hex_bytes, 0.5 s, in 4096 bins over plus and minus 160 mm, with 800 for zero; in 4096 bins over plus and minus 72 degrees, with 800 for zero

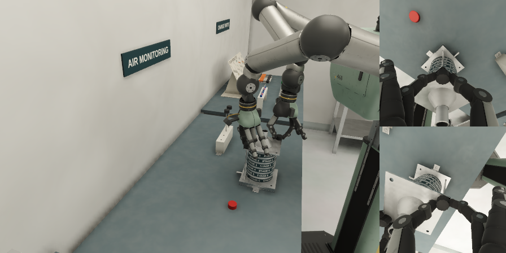R 355 490 938, -8 100 -3, 99 8 10, 20, tips 0 -20 144, 23 92 138, 0 18 146, -23 93 137. L 215 491 877, 9 100 4, -34 0 94, 19, tips 0 20 145, 23 -92 138, 0 -18 146, -23 -92 138. Base. Camera 681, 0 43 90, 100 1 0

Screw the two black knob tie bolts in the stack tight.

8027F8800802806EA8F668008008008007C78238008008008007B98288048087F37FE7FBDCAF658007F47FB80081280E80080080080083F81F800800800
